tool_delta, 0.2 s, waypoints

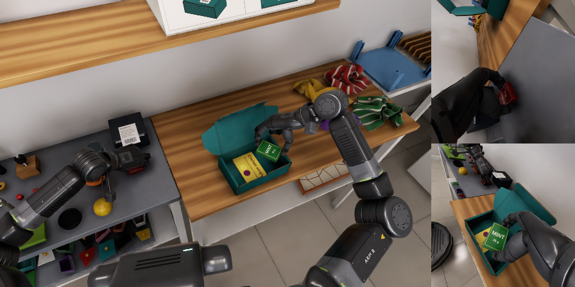R 180 682 488, -12 97 -22, -86 0 51, 64, tips 15 7 124, 23 86 125, 6 86 125, -10 43 56, -22 42 51. L -269 815 499, -19 90 39, -90 0 -44, 45, tips 15 -15 124, 23 -75 125, 6 -75 125, -10 -41 58, -22 -40 53. Base. Camera 833, 1 81 59, 100 -1 0

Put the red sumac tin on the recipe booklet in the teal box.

R500500499500499501486t502534494i500482498m500483497r500500500l500500500 L506501458499500500485t501478496i499512498m500511497r500500499l500499498 B500501500
